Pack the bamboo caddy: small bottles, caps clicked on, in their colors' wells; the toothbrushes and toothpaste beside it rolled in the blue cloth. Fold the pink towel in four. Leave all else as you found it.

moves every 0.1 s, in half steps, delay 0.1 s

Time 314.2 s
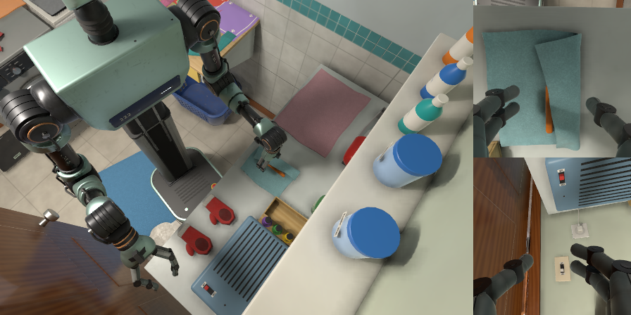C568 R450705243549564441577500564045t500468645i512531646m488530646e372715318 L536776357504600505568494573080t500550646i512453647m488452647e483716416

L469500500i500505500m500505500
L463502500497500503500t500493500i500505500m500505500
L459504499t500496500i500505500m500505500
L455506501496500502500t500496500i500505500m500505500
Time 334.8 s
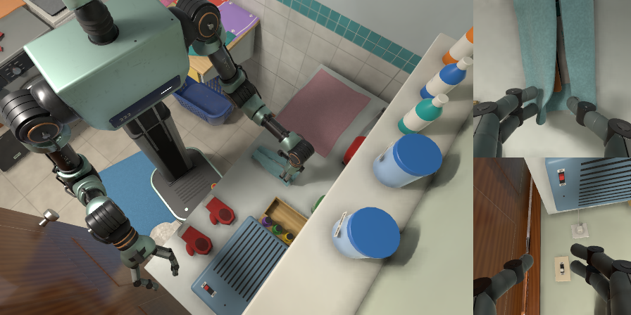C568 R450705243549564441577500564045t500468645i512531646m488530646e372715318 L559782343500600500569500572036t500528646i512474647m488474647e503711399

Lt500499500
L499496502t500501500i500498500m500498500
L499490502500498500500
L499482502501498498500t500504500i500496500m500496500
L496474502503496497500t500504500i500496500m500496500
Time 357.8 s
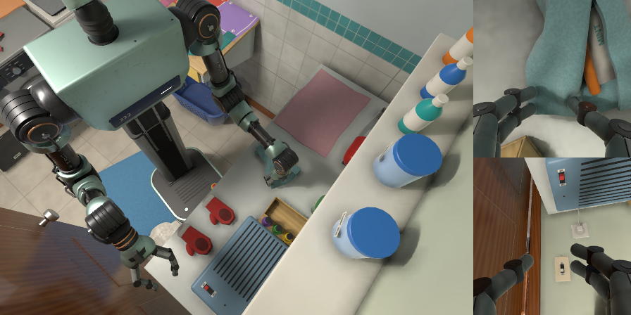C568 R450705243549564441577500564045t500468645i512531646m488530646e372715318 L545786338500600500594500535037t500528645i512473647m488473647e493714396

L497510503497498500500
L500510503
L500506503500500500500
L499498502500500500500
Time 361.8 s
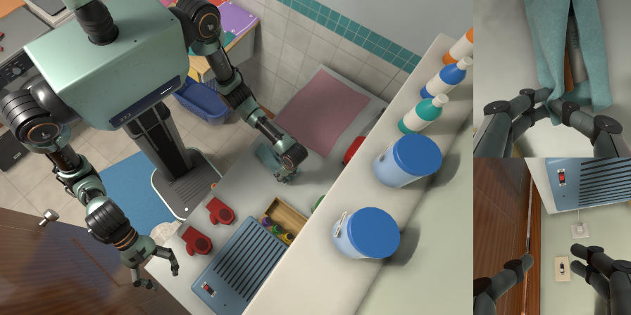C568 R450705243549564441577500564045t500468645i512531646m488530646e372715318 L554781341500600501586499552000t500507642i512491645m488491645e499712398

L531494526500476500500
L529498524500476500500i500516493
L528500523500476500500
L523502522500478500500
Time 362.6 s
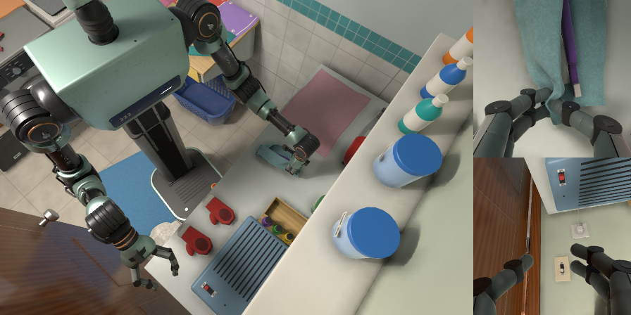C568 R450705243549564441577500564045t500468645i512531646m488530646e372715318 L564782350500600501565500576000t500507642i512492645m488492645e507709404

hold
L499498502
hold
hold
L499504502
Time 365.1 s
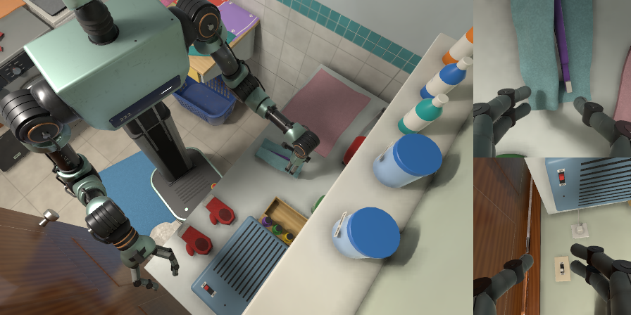C568 R450705243549564441577500564045t500468645i512531646m488530646e372715318 L564776352505600505561493579052t500536645i512466647m488466646e506710406

L475498508509494492500t500508500i500491500m500492500
L467500511509494492500t500502500i500497500m500497500
L462500515508494491500t500509500i500491500m500491500
L456500515508494491500t500502500i500498500m500498500
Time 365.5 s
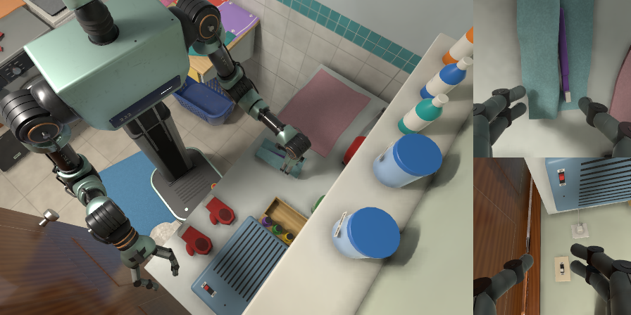C568 R450705243549564441577500564045t500468645i512531646m488530646e372715318 L559776354510599512556485581064t500541645i512460647m488460646e501712406

L456502515508494494500t500508500i500492500m500491500
L460504513508494494500t500502500i500498500m500498500
L467502511505496494500t500507500i500493500m500493500
L474502509504498495500
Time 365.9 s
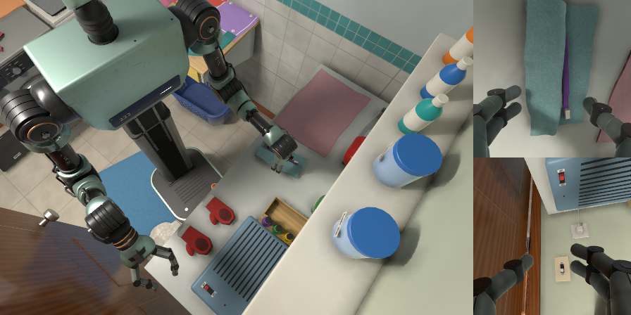C568 R450705243549564441577500564045t500468645i512531646m488530646e372715318 L550776357515597517552477583076t500547646i512454647m488454647e491715407

L485500506
L492500504
hold
hold
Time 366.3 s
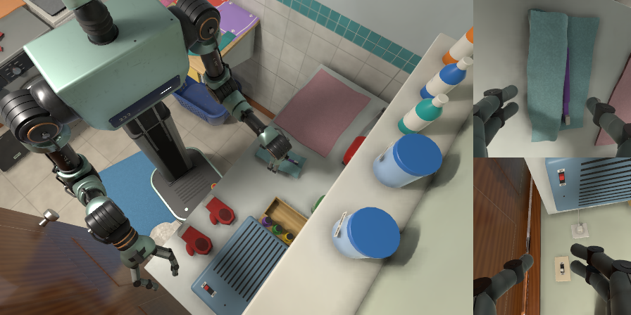C568 R450705243549564441577500564045t500468645i512531646m488530646e372715318 L547777358516597519551476583084t500551646i512450647m488450646e487716408

L496504505500498500500
L492510506500496500500
L489516507500496500500
L491520508498496499500
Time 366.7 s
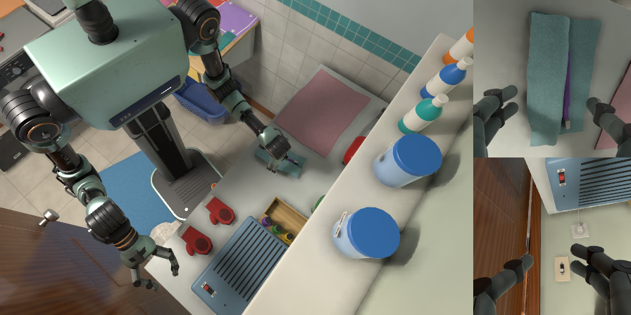C568 R450705243549564441577500564045t500468645i512531646m488530646e372715318 L547779359515597519549476583084t500551646i512450647m488450646e486716408

L494524508498496499500
L498524509
L502520510
L507514514
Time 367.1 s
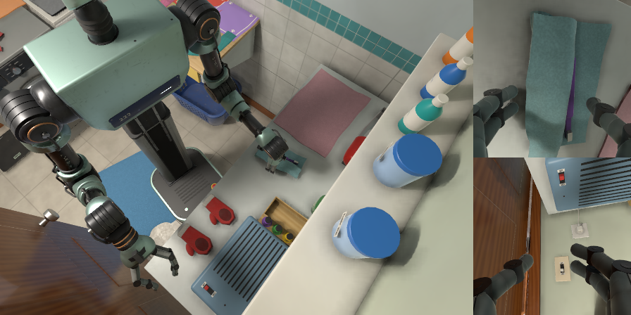C568 R450705243549564441577500564045t500468645i512531646m488530646e372715318 L546784360515597519547476585084t500551646i512450647m488450646e485716409

L512506520
L515500526
L513492522499500502500
L510486516
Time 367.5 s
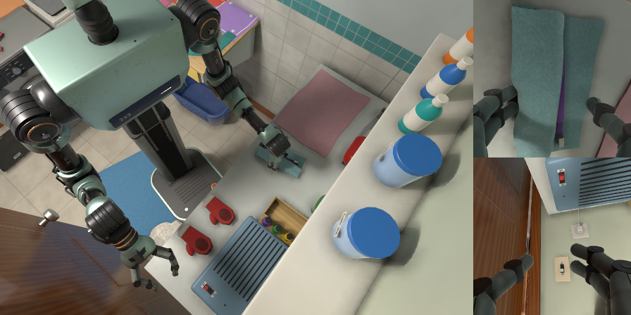C568 R450705243549564441577500564045t500468645i512531646m488530646e372715318 L549785364515597519548476585084t500551646i512450647m488450646e487715412

L507478514499500502500
L504472511496500502500
L505470512495500503500
L509474518493500505500
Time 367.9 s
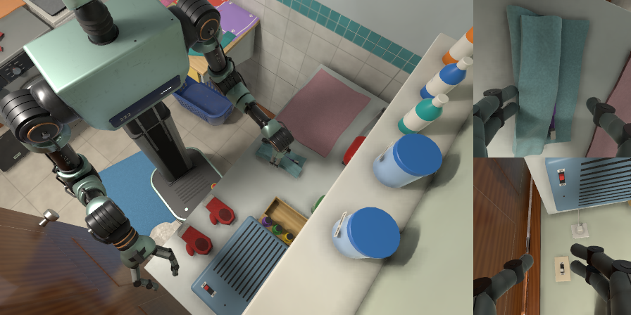C568 R450705243549564441577500564045t500468645i512531646m488530646e372715318 L550780367514598517548479585084t500551646i512450647m488450646e490714416

L512480520492500506500
L513486522492498506500
L513492522495498506500
L515498523495500506500
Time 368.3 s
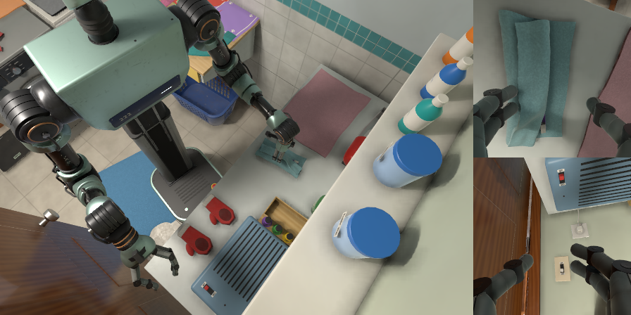C568 R450705243549564441577500564045t500468645i512531646m488530646e372715318 L553777371509599512548485586084t500552646i512450647m488450646e495712424

L513500524493500505500
L515500526495500503500
L515500526495500503500
L513502524496500505500
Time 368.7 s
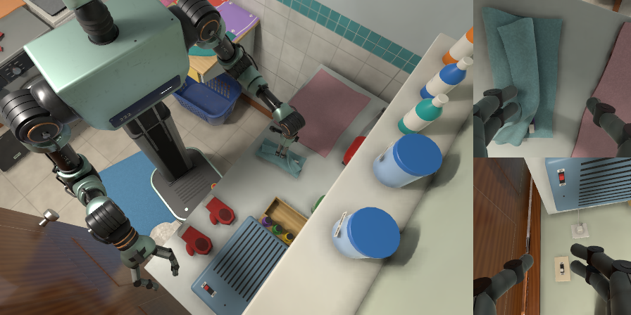C568 R450705243549564441577500564045t500468645i512531646m488530646e372715318 L556777375506600508549490587084t500552646i512450647m488450646e501708430

L513506524497500503500
L513508524496500502500
L512508523496500502500
L513506522
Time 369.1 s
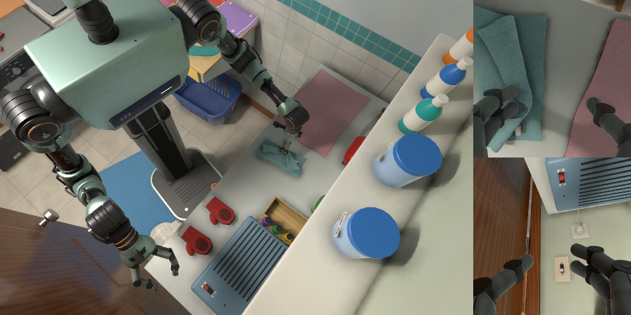C568 R450705243549564441577500564045t500468645i512531646m488530646e372715318 L559779381504600505549494587084t500552646i512450647m488450646e505705435

L512506520499500502500
L509506518
L506504515
L504502511
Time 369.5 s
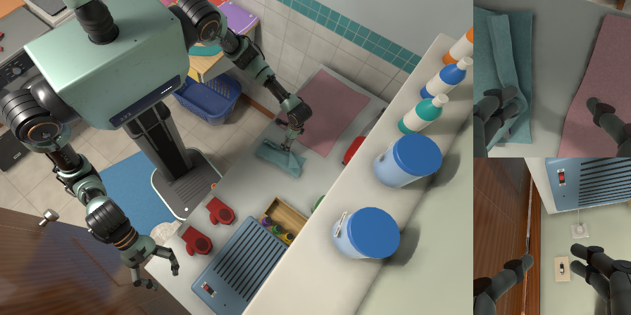C568 R450705243549564441577500564045t500468645i512531646m488530646e372715318 L562781384503600504549495587084t500552646i512450647m488450646e507703437

hold
hold
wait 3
L497496500
hold
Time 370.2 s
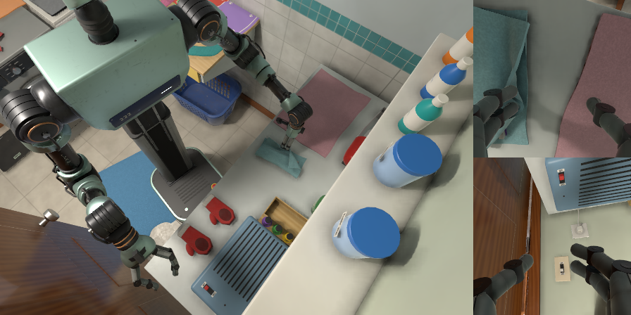C568 R450705243549564441577500564045t500468645i512531646m488530646e372715318 L563781385503600504549495587084t500552646i512450647m488450646e507702438

hold
hold
L505500504
L510500506
L519500508498502499500
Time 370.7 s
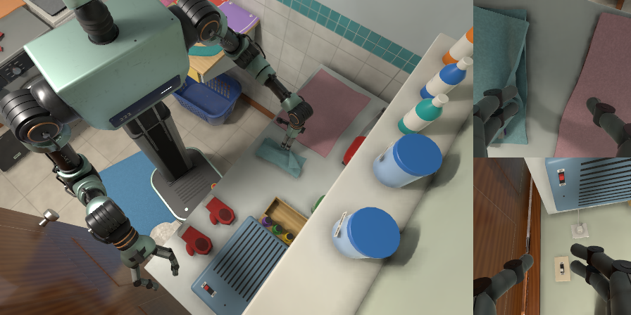C568 R450705243549564441577500564045t500468645i512531646m488530646e372715318 L563781386503600504549495587084t500552646i512450647m488450646e508702438

L525502511
L527500512
L525498511497500500500
L521492510
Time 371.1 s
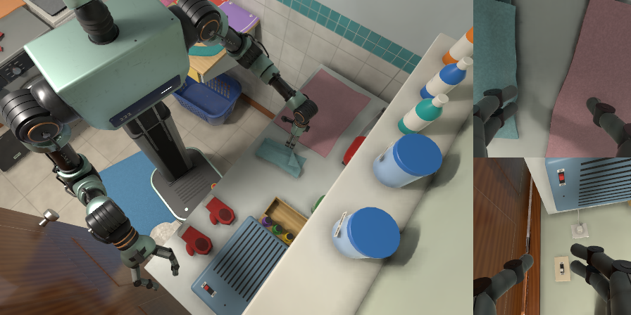C568 R450705243549564441577500564045t500468645i512531646m488530646e372715318 L569781388503600503550496587084t500552646i512450647m488450646e510701438

L515486507
L509482505
L503484503
L502488501
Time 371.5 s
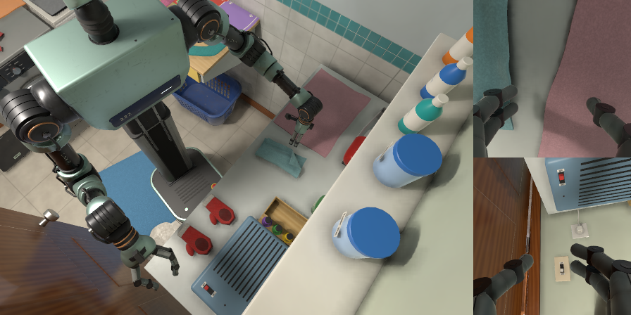C568 R450705243549564441577500564045t500468645i512531646m488530646e372715318 L572779389503600502550497587084t500552646i512450647m488450646e513699438

hold
hold
hold
hold
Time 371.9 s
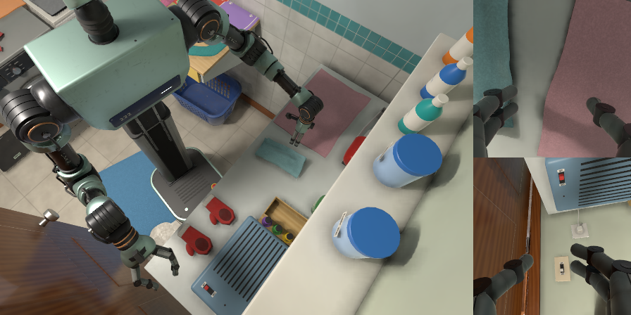C568 R450705243549564441577500564045t500468645i512531646m488530646e372715318 L573778389503600503550496587084t500552646i512450647m488450646e514699439

hold
hold
L479498488501498498500
L459498474504498498500
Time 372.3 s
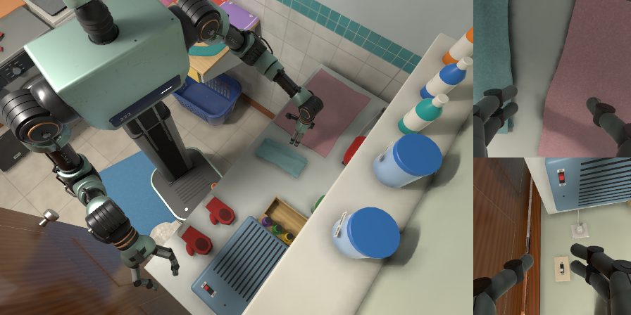C568 R450705243549564441577500564045t500468645i512531646m488530646e372715318 L572778389503600503549496587085t500552646i512450647m488450646e514699439

L443500460505498497500
L435504450507498495500
L445510457
L465512470
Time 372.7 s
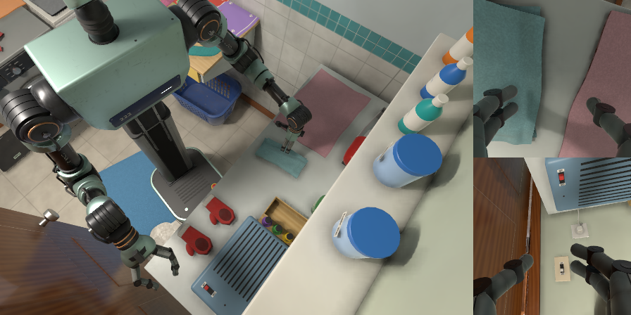C568 R450705243549564441577500564045t500468645i512531646m488530646e372715318 L560779380505600506548492587085t500552646i512450647m488450646e506705435

L485508487
hold
hold
hold
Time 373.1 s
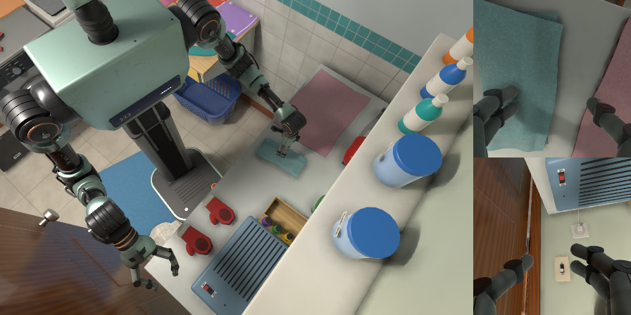C568 R450705243549564441577500564045t500468645i512531646m488530646e372715318 L558781377505600507548491587085t500552646i512450647m488450646e502708431

hold
L497500500
L497504500
L500508500
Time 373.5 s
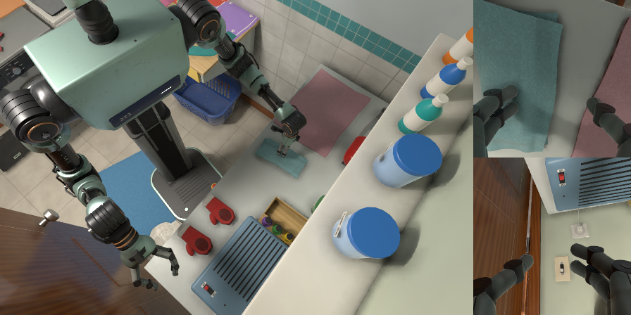C568 R450705243549564441577500564045t500468645i512531646m488530646e372715318 L558781377505600507548491587085t500552646i512450647m488450646e502708431

L500508500
L499508502500498500500
L499510502
L499496502500500500500
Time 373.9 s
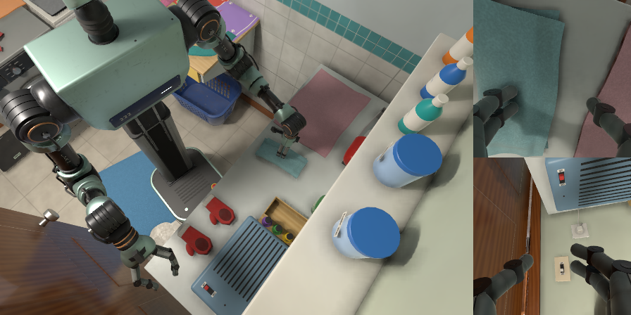C568 R450705243549564441577500564045t500468645i512531646m488530646e372715318 L558783377505600507547492588085t500552646i512449647m488450646e501708430

hold
hold
hold
hold
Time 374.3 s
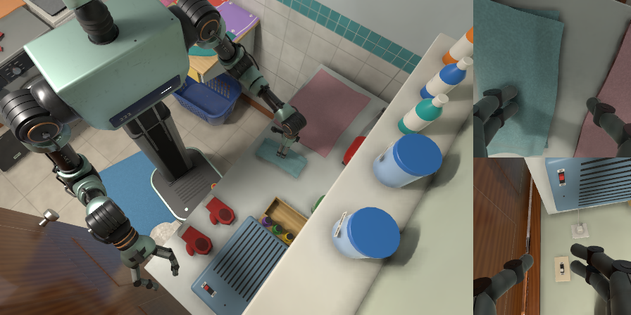C568 R450705243549564441577500564045t500468645i512531646m488530646e372715318 L558783377505600507548492588085t500552646i512449647m488450646e502708430

hold
L495498496
L494498492
L490498487
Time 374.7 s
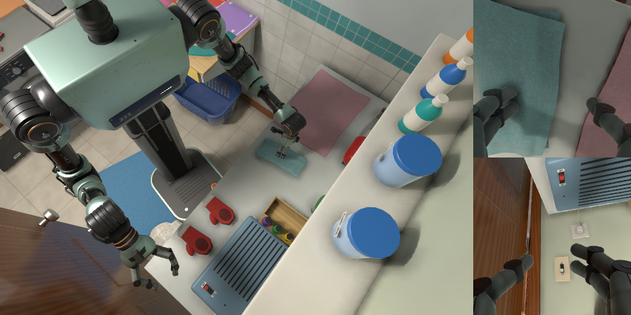C568 R450705243549564441577500564045t500468645i512531646m488530646e372715318 L557783376505600507548492588085t500552646i512450647m488450646e501708430

L487498484
L487498481
L485498480
L485500480
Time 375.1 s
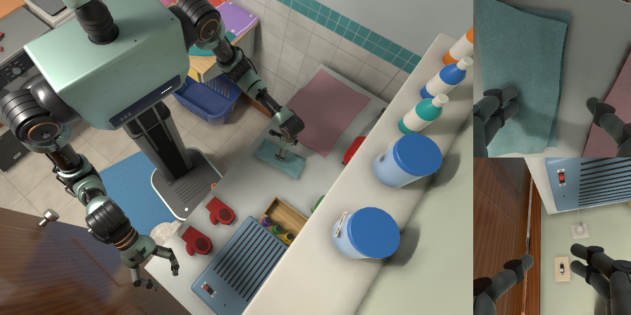C568 R450705243549564441577500564045t500468645i512531646m488530646e372715318 L555783373505600507547492588084t500552646i512450647m488450646e500710427

L485500480m500499500
L487498481
L487498481i500499500m500498500
L489498485
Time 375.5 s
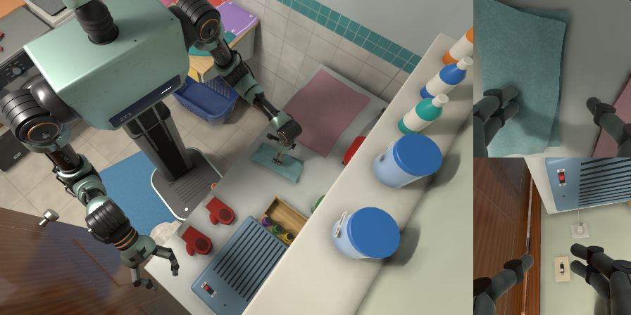C568 R450705243549564441577500564045t500468645i512531646m488530646e372715318 L553783368505600507548492588084t500551646i512450647m488450646e497711423

L489500488
hold
hold
L499498502
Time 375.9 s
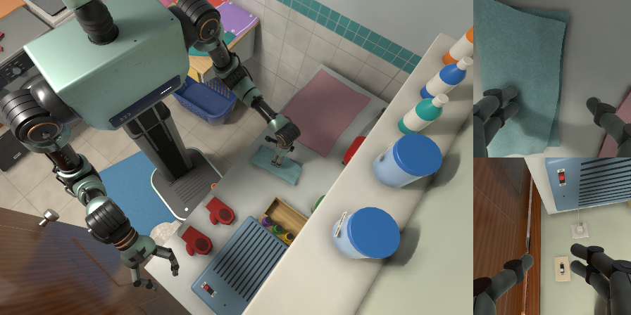C568 R450705243549564441577500564045t500468645i512531646m488530646e372715318 L551783366505600507547492588084t500552646i512450647m488450647e496712421

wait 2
L497496500497500500500m500498501
L496494499496502502500
L494494498495502503500m500498500
L494494498493502505500
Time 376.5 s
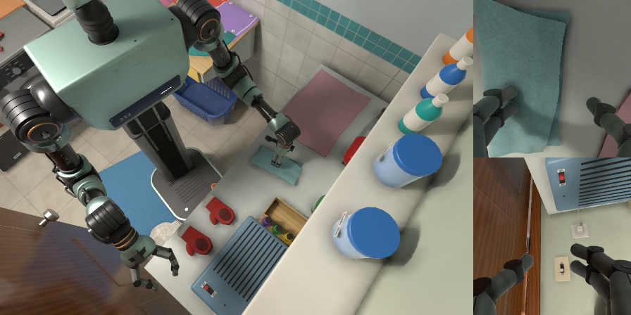C568 R450705243549564441577500564045t500468645i512531646m488530646e372715318 L551782366504600505548493587085t500552646i512449647m488449647e496712422

L496496499492502506500m500500499
L498498499492502506500m500501500
L498500499492500506500
L498500499492500506500m500501500
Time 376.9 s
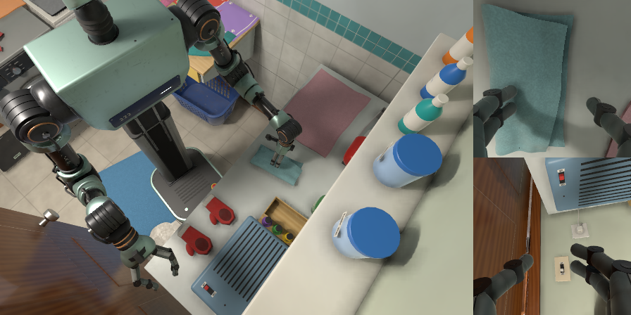C568 R450705243549564441577500564045t500468645i512531646m488530646e372715318 L550782365500600500549500587085t500552646i512449647m488448647e497711424

L496500499492500506500
L496500499491500508500
L497500500491500508500
L498500499492500506500
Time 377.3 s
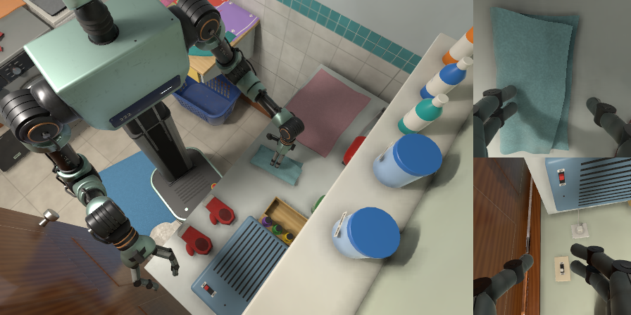C568 R450705243549564441577500564045t500468645i512531646m488530646e372715318 L550782364495600494549508587085t500552646i512449647m488449647e500710426

L497500497492500506500
L495500496491500505500
L495504496491500505500
L494506498492500506500
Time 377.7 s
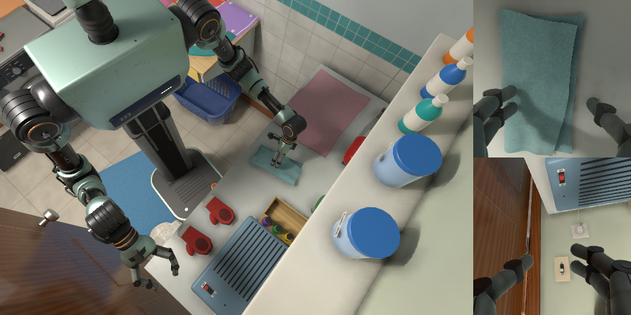C568 R450705243549564441577500564045t500468645i512531646m488530646e372715318 L549783363490599487548516586085t500552646i512449647m488449647e501709428

L494506492492500506500
L492506488492500506500
L487504481
L484500476
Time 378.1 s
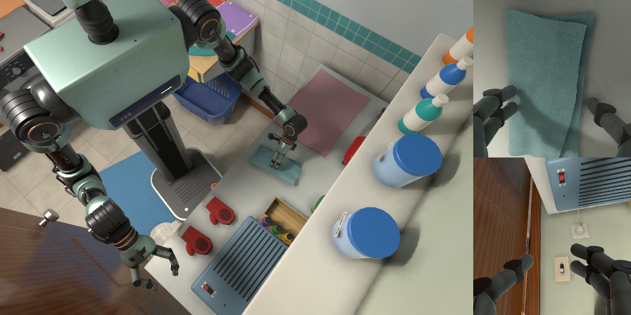C568 R450705243549564441577500564045t500468645i512531646m488530646e372715318 L548784362485597482548523585085t500552646i512449647m488449647e502709427

L483498473
L482498472
L482498475
L483498473
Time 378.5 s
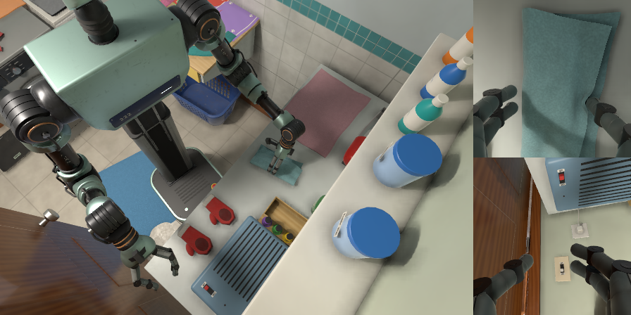C568 R450705243549564441577500564045t500468645i512531646m488530646e372715318 L545785356485597481547524585085t500552646i512449647m488449647e500711423

L485498474
L485498474
L485498477
L485498480
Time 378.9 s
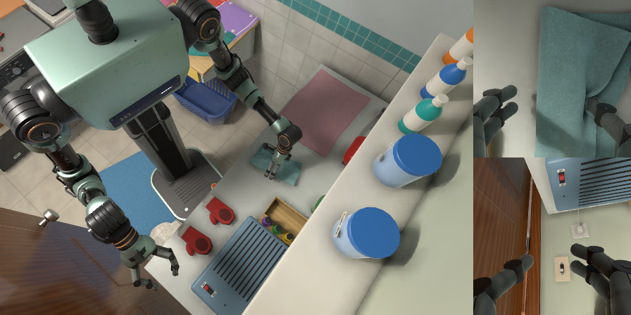C568 R450705243549564441577500564045t500468645i512531646m488530646e372715318 L542785350485597481547524585085t500552646i512449647m488449647e497713418

L489496485
L491496489
L494498495t500499500
hold
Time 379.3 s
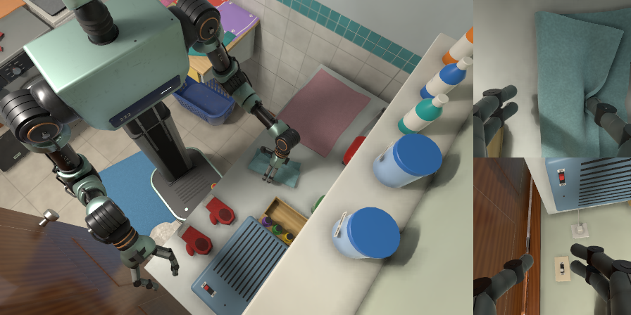C568 R450705243549564441577500564045t500468645i512531646m488530646e372715318 L539784346485597481547524585085t500552645i512449647m488449647e495713415

hold
hold
L499498504t500498500i500502500m500502500
L499496507500498500500t500492500i500506500m500506500
L498496512497496500500t500498500i500502500m500502500
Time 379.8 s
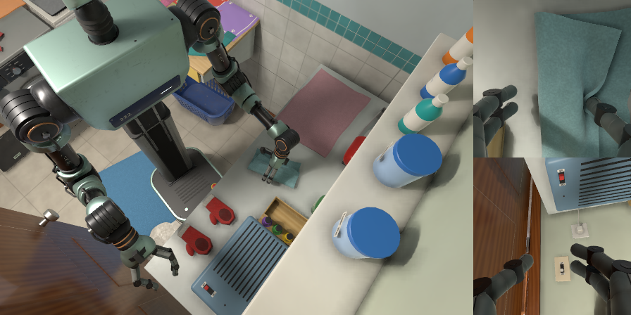C568 R450705243549564441577500564045t500468645i512531646m488530646e372715318 L539785346485597481547524585085t500552645i512449647m488450647e495713415

L498496514496496499500t500490500i500508500m500508500
L499496517497496500500t500501500i500503500m500503500
L499496517497496500500t500499500i500505500m500505500
L500496516496496499500t500501500i500503500m500503500
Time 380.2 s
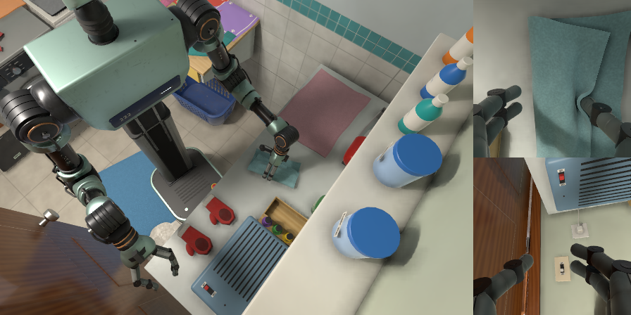C568 R450705243549564441577500564045t500468645i512531646m488530646e372715318 L539784349486597479545525586071t500544646i512456647m488456647e495713419

L500498518496496499500t500497500i500505500m500505500
L501498517497496500500
L503498518498494499500t500495500i500505500m500505500
L503498518497494500500t500495500i500505500m500504500
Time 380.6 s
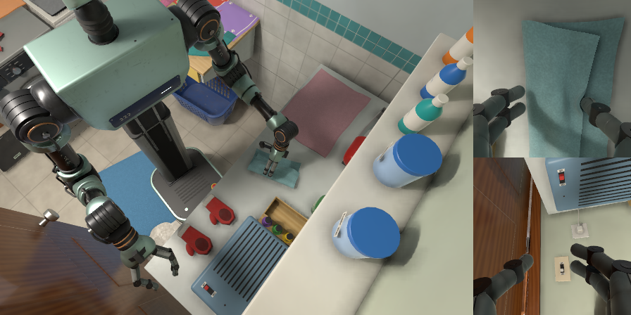C568 R450705243549564441577500564045t500468645i512531646m488530646e372715318 L540784352487596476542527586067t500544646i512460647m488460647e495712424

L503500518496496499500t500495500i500505500m500505500
L503500518t500495500i500505500m500505500
L503500518500498500500t500495500i500505500m500505500
L504502517500498500500t500495500i500504500m500504500
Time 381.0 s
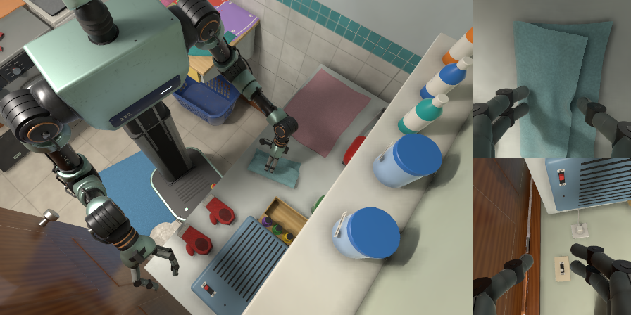C568 R450705243549564441577500564045t500468645i512531646m488530646e372715318 L541784356488596474540529587057t500539646i512465647m488465647e496710429

L506504515500498500500t500495500i500504500m500504500
L504502514t500498500i500502500m500502500
L502502510500498500500t500491499i500507499m500507499
L500500506t500498500i500501500m500501500
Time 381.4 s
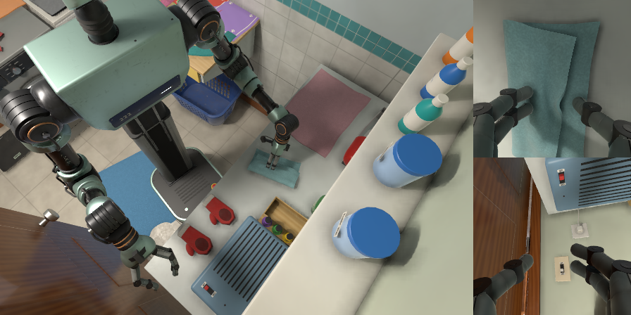C568 R450705243549564441577500564045t500468645i512531646m488530646e372715318 L542785359488596474539529588047t500533646i512469647m488469647e497709431

Lt500495499i500504499m500504499
Lt500502500i500498500m500498500
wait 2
L499500502
L499502502
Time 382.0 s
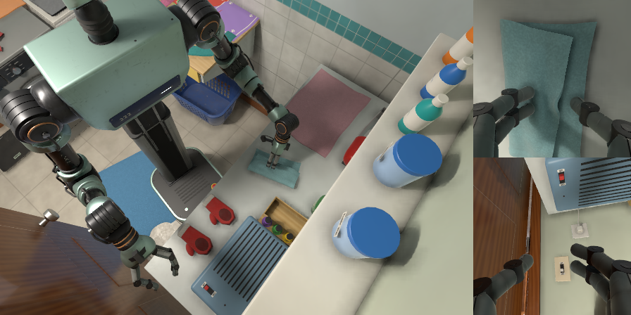C568 R450705243549564441577500564045t500468645i512531646m488530646e372715318 L542785359488596474538529588043t500531645i512471646m488470646e497709432

L497504500501500498500
L497506500
L497506500
hold
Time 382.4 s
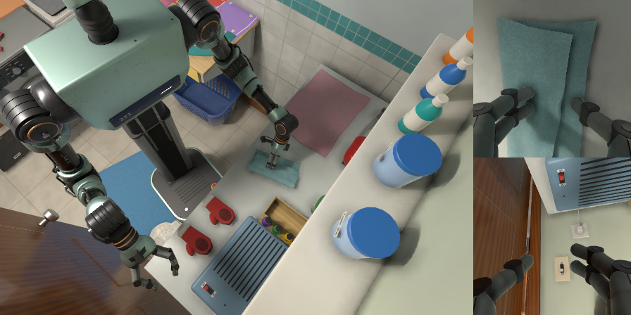C568 R450705243549564441577500564045t500468645i512531646m488530646e372715318 L542786359489596474538528588044t500531645i512470646m488470646e497710431

L499498502
hold
Lt500500501
Lm500500501
